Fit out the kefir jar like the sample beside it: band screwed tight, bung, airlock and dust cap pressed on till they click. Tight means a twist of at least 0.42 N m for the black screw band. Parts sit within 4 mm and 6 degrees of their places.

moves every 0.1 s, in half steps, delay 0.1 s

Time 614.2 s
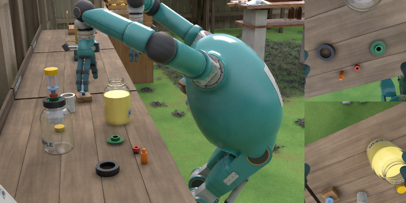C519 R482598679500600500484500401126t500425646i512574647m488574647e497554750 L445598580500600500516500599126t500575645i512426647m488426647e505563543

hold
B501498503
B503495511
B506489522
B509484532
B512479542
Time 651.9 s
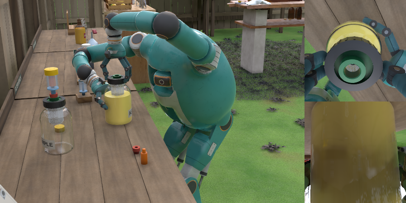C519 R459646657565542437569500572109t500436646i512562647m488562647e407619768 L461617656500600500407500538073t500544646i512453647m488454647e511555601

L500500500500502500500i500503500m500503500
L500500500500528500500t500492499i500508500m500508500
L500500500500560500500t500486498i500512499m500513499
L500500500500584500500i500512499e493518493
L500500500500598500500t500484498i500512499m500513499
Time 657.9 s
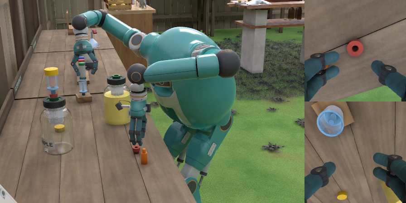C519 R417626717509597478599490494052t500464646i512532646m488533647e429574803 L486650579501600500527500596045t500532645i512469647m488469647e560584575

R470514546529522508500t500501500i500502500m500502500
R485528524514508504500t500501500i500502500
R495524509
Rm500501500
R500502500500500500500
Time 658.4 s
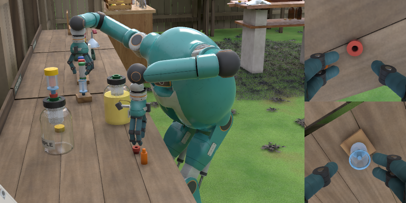C519 R410630729500600500597500476049t500466645i512532646m488533646e426577801 L486650579501600500527500596045t500532645i512469647m488469647e560584576

hold
L498504502t500496500i500504500m500504500
L487520504t500497500i500502500m500502500
L479536505t500494499i500505499m500505499
L483538504500500502500t500499500i500501500m500501500
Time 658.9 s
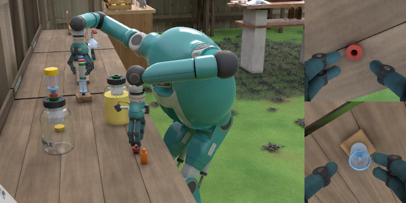C519 R410630729500600500597500476050t500466646i512533646m488533646e426577801 L484653579501600500527500596040t500529645i512471647m488471647e559584575

L494530501t500495499i500504499m500504499
L500518500t500498500i500502500m500502500
L500508500t500496500i500504500m500504500
L500502500t500497501i500504501m500503501
Lt500496501i500504501m500504501
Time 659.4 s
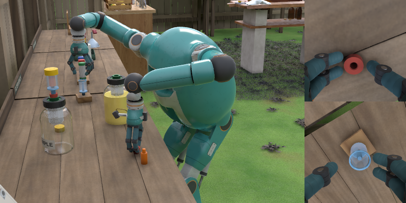C519 R410630729500600500597500476050t500466646i512533646m488533646e426577801 L483659580500600500527500596031t500524645i512476646m488475646e556587575

Lt500496500i500504500m500504500
L500496500t500495500i500506500m500505500
L500478500t500495500i500506500m500505500
L499458504t500495500i500505500m500505500
L493440519t500498499i500502499m500501499
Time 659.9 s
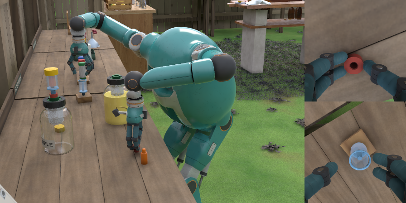C519 R410630729500600500597500476050t500466646i512533646m488533646e426577801 L483656580500600500527500596021t500519646i512481647m488480647e557587575

L489428541t500494497i500504498m500504498
R500500500 L482428562502500500500t500490496i500508497m500507497
L477434580t500488496i500509497m500508498e465474506
L474440587t500489496m500508498e457474506
L474444589i500509497e448474509
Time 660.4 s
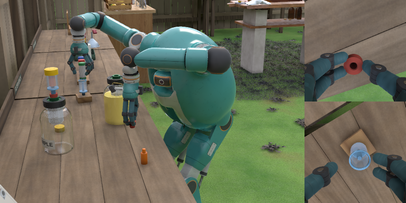C519 R410630729500600500597500476050t500466646i512533646m488533646e426577801 L478637595499600500527500596019t500518645i512482647m488481646e553581576

L474446589
L474446589
L474446591
L474446591
L474446589e436466530
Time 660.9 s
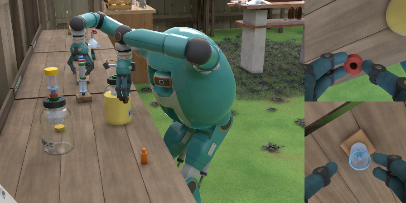C519 R410630729500600500597500476050t500466646i512533646m488533646e426577801 L472622620500600499527501596019t500518645i512482647m488481647e536574580

L476446590e437458538
L476446590
L474448589502500500500
L474448587
L477450582
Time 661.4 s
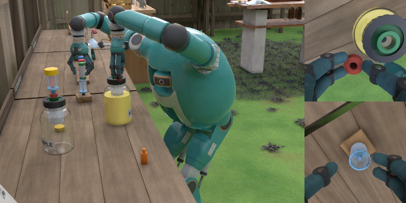C519 R410630729500600500597500476050t500466646i512533646m488533646e426577801 L465607644500600500527500596019t500518645i512482647m488481647e518564590

L484462564
L488476543
L493488519
hold
hold
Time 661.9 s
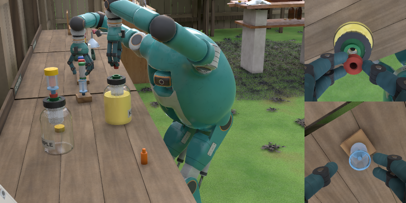C519 R410630729500600500597500476050t500466646i512533646m488533646e426577801 L461600657500600500527500596019t500518645i512482647m488481647e508558601

hold
L498518498499500492500e493502505
L497536496498500486500
L499536496498500488500
L498528498497500494500
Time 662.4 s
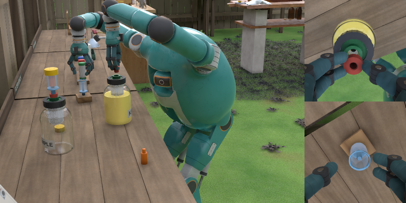C519 R410630729500600500597500476050t500466646i512533646m488533646e426577801 L461605656506600499526499596019t500518645i512482647m488481647e506559601

L500522500
L500520500
L500520500500500498500
L502524498t500493498i500507498m500507498
Lt500498499i500503499m500502499
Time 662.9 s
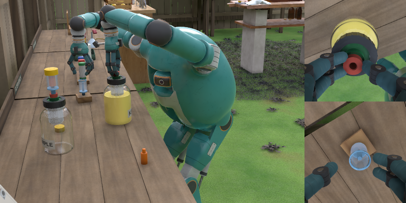C519 R410630729500600500597500476050t500466646i512533646m488533646e426577801 L461610656509600498526500596019t500517645i512482646m488481647e504562601

L502508500t500501500i500499501m500499500
L502504500t500501500i500497501m500497500
L502500500t500502500i500495501m500496500
L502490498t500503500i500495501m500496500
L500478498t500501500i500499500m500504500
L500476498m500505500
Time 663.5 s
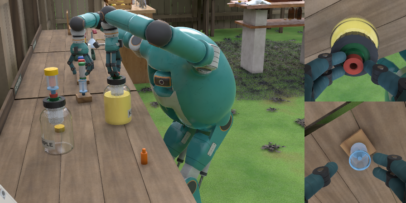C519 R410630729500600500597500476050t500466646i512533646m488533646e426577801 L461610656509600498527500596025t500521645i512478647m488478646e504562601

L500484500t500500501i500501500
Lt500501500m500505500
Li500499500m500505500
Lm500505500
Lm500505500
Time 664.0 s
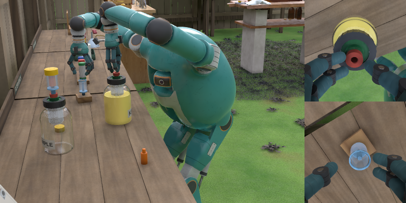C519 R410630729500600500597500476050t500466646i512533646m488533646e426577801 L461606656509600498526500596023t500522646i512479646m488484647e505560602

Lm500505500
Lm500505500
Lm500505500
Lm500505500
L500508500m500501500
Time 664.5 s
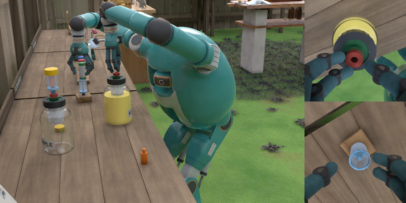C519 R410630729500600500597500476050t500466646i512533646m488533646e426577801 L461606656509600498526500596020t500522645i512478646m488491647e505560602

L500516500t500495499i500504500m500502499
L500522500t500497500i500503500m500503500
L500526500t500496500i500505500m500502501
L500532502t500496501i500505500
L501538504
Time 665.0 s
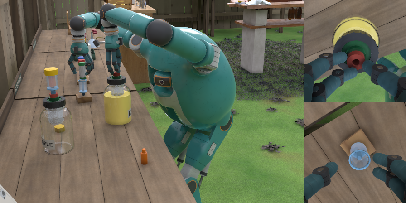C519 R410630729500600500597500476050t500466646i512533646m488533646e426577801 L461608655508600497526500596013t500519645i512481646m488497644e505562601

L501538504t500495500i500505500
Lt500494500i500505500e497512496
Li500501500m500499503
Lt500494499i500500499
R498502498 L502534502t500501499i500498499m500486503
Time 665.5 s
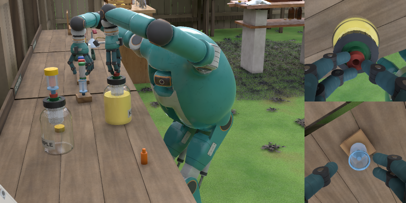C519 R410630729500600500597500476050t500466646i512533646m488533646e426577801 L461608656508600498526500596010t500517646i512485647m488496644e505561601

R501514492 L500516502t500506499i500495499m500480503
R502528488 L500494500t500504499i500498499m500480504
R501536490 L500470498t500511500i500492500m500472505
R503534494 L503460492500498502500t500507500i500494500m500479502
R502528498 L513478463t500504500m500496500
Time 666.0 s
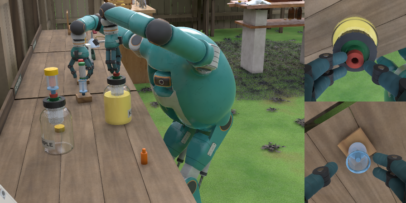C519 R410635727500600500597500476050t500466646i512533646m488533646e424580800 L461606656509600498526500596026t500522645i512480646m488477647e505560602

R500522498t500504500i500496500m500496500 L523502430500496502500i500499500m500505499e552506454
R500514498t500505500m500495500 L530518409502492502500m500508500e568514442
Rt500505500i500496500 L533524403502492502500
Rt500505500i500496500m500495500 L533526403500492502500
Rt500505500i500496500m500495500 L531528403500492502500
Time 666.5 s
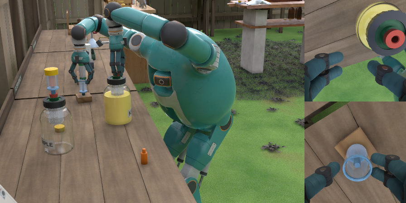C519 R411640727500600500597500476042t500470646i512529646m488529646e424581800 L467606637507600499522499598034t500526645i512475646m488474647e519563590

Rt500505500i500496500m500495500 L531526403500492502500
R500498500t500505500i500496500m500495500 L533528401500492502500e577520470
R500482500t500500499i500496500m500501500 L533528403498492502500
R500466500t500505498i500497499m500496499 L533526403498492502500
R503458496t500516494i500490497m500488496 L533526403500494502500
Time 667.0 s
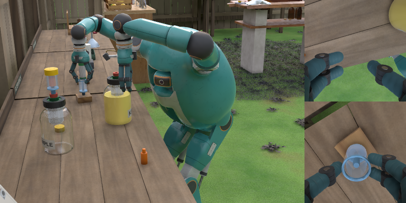C519 R411638727500600500597500476035t500474646i512525647m488526647e424581800 L476614611505600500514500599033t500526645i512475646m488475647e540570580

R510454487t500525491i500484495m500481494e486506486 L533528403500494502500
R525452465t500519493i500487496m500485495 L533528403500492502500
R540452443t500518494 L533528401500492502500
R548452428t500519493i500485496m500483495e434540407 L533528401500492502500
R550448424t500522492i500483495m500481494e449502398 L533530403499492504500
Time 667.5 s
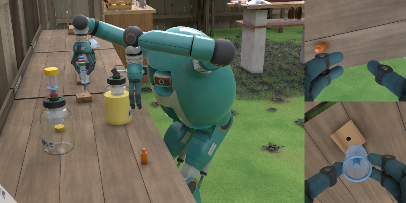C519 R416626719500600500597500476031t500477645i512524646m488525646e416586792 L485621584503600501507499600033t500526645i512475646m488475647e557575577

R555448422t500522491e463472400 L532538411497492504500
R555448422m500480494e476452404 L528548423498494502500
R553448422t500523491i500482494e488440406 L520558442
R553448422e499434413 L513566463500498500500
R555448422498500500500t500524490i500481494m500479493e511428419 L507560481
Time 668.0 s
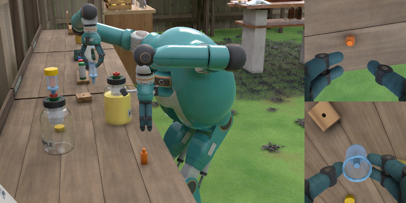C519 R431611698500600501597500476031t500477645i512524646m488525646e407579764 L493633562500600501501499600033t500526645i512475646m488475647e565579577

R552448424e517434417 L503546494
R552446424t500525490e525436419 L500524500
R552448424e531440419
R555448422e535450416
R555448422
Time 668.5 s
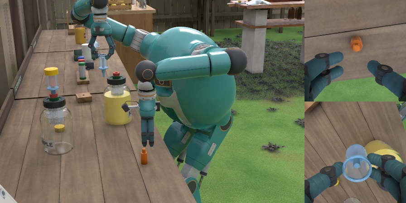C519 R445597677500600501597500476031t500477645i512524646m488525646e412560740 L494643559500600501500499600033t500526645i512475646m488475647e566582577

R552452426
R547454432
R537464446
R525476465
R512488483
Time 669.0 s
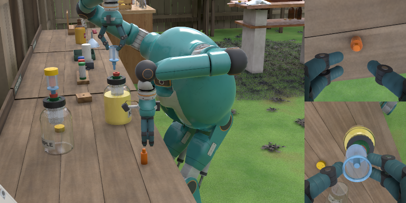C519 R459584658500600501597500476031t500477645i512524646m488525646e424552719 L494643559500600501500499600033t500526645i512475646m488475647e566582577

hold
hold
hold
R498516498t500531485i500475490m500473489e495502505
R497532496498500500500t500533483i500473489m500471488e491508505
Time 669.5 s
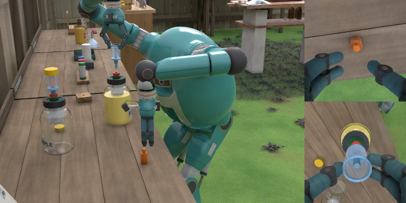C519 R460583656500600500597500476031t500477645i512524646m488525646e426551716 L493643559500600501500499600033t500526645i512475646m488475647e566582577

R496536497
R498534500
R500528500
R500522500
R500518500
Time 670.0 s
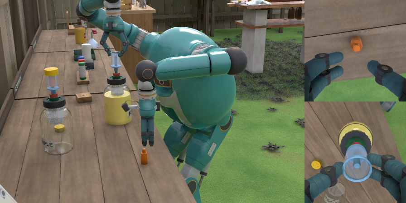C519 R460591655500600499597500476030t500477645i512524646m488525646e423554717 L493643559500600501500499600033t500526645i512475646m488475647e566582577

R500518498
R500524498
R500530500
R498536500
R498542498t500533483i500474491m500473490
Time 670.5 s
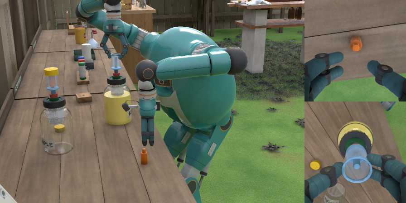C519 R460593655500600498597500475029t500477644i512523645m488524646e422555717 L494643559500600501500499600033t500526645i512475646m488475647e566582577

hold
hold
R496502497500500500500 L498502498
hold
R498506498
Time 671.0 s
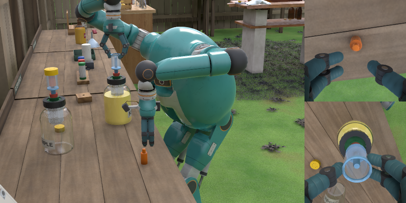C519 R460593655500600497597499475030t500477643i512524645m488524646e422556718 L494643559500600501500499600033t500526645i512475646m488475647e566582577

hold
hold
R500510498504500501500t500520493i500485496m500484496
R500512498508500501500t500502500i500498500m500498500
Rt500499500i500501500m500501500
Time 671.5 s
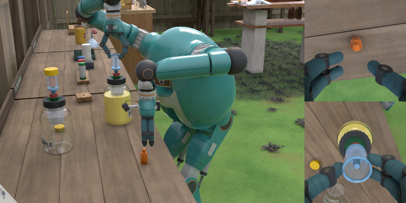C519 R460593655500600498597499475030t500477644i512524645m488525646e422556717 L494643559500600501500499600033t500526645i512475646m488475647e566582577

R500510498t500498501i500501501
Rm500499500
R500502500
Rt500501500
Ri500499500m500499500
hold
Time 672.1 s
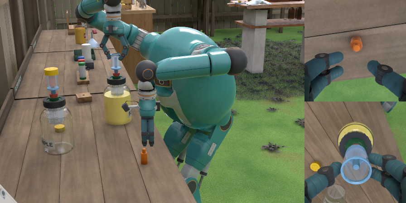C519 R460594655500600500597500475035t500473645i512526646m488526646e422556716 L494643559500600501500499600033t500526645i512475646m488475647e566582577

hold
R500494500
R500488500
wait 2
R500498500
hold
L498502500t500497501i500503501m500505500
Rt500501500m500499500 L490512503t500496501i500504501
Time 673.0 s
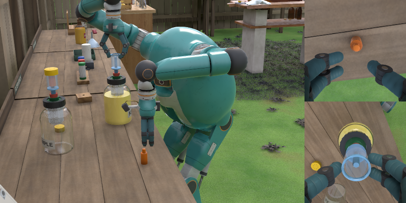C519 R460593655500600501597500475035t500473645i512526647m488526646e423555716 L494643559500600501500499600033t500526645i512475646m488475647e566582577

R500498500t500499500i500501500m500501500 L481522508t500496500i500505500m500506500
Rt500498500i500503500m500502500 L483530508t500495500i500505500
R500496500t500496500i500504500m500504500 L487532504t500496499i500503499m500503499
R500480500t500495500i500505500m500505500 L494528503t500497500i500503500m500501500
R500462498 L498520502t500497499i500503499m500503499
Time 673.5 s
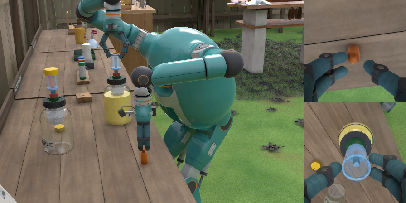C519 R460592655500600501597500475039t500471645i512528647m488527646e423555716 L490649561500600501500499600021t500520645i512481647m488482647e563584576

R498464488t500493500i500507500m500507500 L500512500t500497500i500503500m500503500
R492482471m500506500e518486484 Lt500496500i500505500m500505500
R481512445e523488475 L500502500498500500500
R474540424e522506458 Lt500496500i500505500m500504500
R471556414e519526444 Lt500496500i500505500m500505500
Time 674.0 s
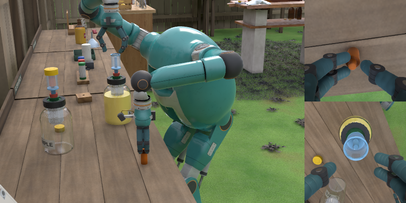C519 R458587648500600501597500475055t500464645i512535647m488535646e428551712 L490652561500600500500500600012t500515645i512486647m488486646e562585575

R469558413e520536440 Lt500496500i500505500
R469560415e524540439 Lt500496500i500505500m500505500
R466560417e528542439 Lt500501500i500505500m500505500
R460566424e527542445 Li500505500m500501500
R450570435 Lt500496499i500501499m500502499
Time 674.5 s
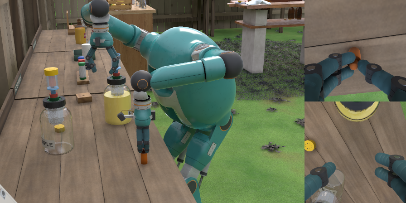C519 R449603625500600501597500475056t500463645i512536647m488536646e434561696 L490652561500600500500500600003t500512646i512492647m488491647e562585575

R437574455 Li500499499
R428576478 L500498500
R423574502 L499482504500502500500i500500499
R420568522 L496462512i500502500m500503499
R421562536 L487446537500508500500
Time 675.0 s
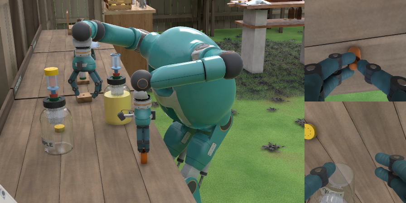C519 R432623616500600501597500475056t500463645i512536647m488536646e434574689 L490650561500600500501500600002t500510645i512492646m488491647e563584576

R420560544 L480438562502514500500
R421558548 L476436578502518500500
R423558548 L473436581500522500500
R428558545 L473436583500522500500e469476504
R434558540 L475436583502520500500
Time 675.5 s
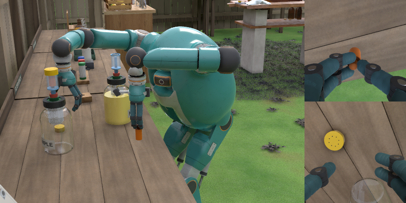C519 R410639627500600500597500476056t500463645i512536647m488536646e420584701 L484634577500600500515500599001t500511646i512493647m488491647e559580576

R456552527 L475436583502520500500
R480542512e492512511 L475436583500520500500
R496524503e498504502 L475436583500520500500
L475436583502518498500
L473436583502518498500
